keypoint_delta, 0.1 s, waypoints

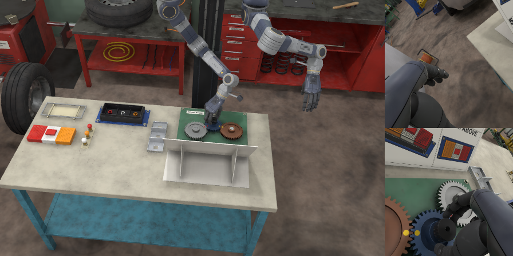R 164 1341 1316, 0 100 0, -76 0 -65, 41, tips 15 19 124, 24 75 126, 7 75 125, -10 39 64, -22 40 57. L 587 1130 1254, 0 100 0, 11 0 99, 96, tips 15 12 123, 21 -106 124, 4 -106 125, -13 -107 122, -28 -104 102. Base. Camera 1416, 3 73 68, 100 -4 0

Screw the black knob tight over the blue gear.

R500500498452500526546500474t501500500i501500500m500500500r500501501l500500501 L499500500501500498501499498 B500500500
